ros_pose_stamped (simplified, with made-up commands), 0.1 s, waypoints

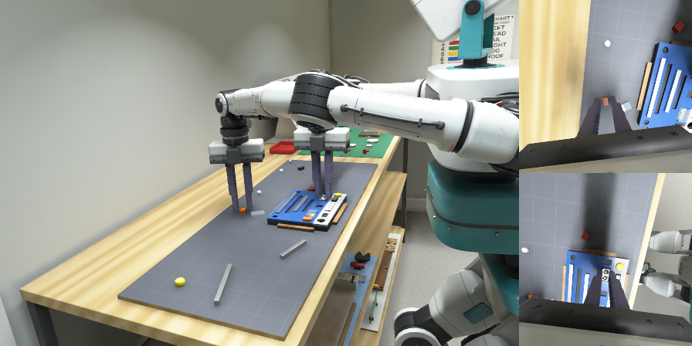R 380 -62 41, 0 0 -100, -99 16 0, 15. L 577 6 30, 0 0 -100, -99 -13 0, 24. Base. Camera 258 874 408, 28 -91 -31, -96 -27 -8
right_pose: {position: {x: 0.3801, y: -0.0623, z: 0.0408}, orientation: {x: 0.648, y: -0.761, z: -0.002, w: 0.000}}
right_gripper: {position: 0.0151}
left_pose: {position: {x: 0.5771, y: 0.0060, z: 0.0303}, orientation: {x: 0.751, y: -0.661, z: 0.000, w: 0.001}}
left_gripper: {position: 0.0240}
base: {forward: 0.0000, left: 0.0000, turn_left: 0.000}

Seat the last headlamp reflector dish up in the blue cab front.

right_pose: {position: {x: 0.3800, y: -0.0622, z: 0.0393}, orientation: {x: 0.645, y: -0.764, z: -0.002, w: 0.000}}
right_gripper: {position: 0.0251}
left_pose: {position: {x: 0.5769, y: 0.0055, z: 0.0281}, orientation: {x: 0.747, y: -0.665, z: 0.000, w: 0.001}}
left_gripper: {position: 0.0000}
base: {forward: -0.0002, left: -0.0001, turn_left: 0.000}
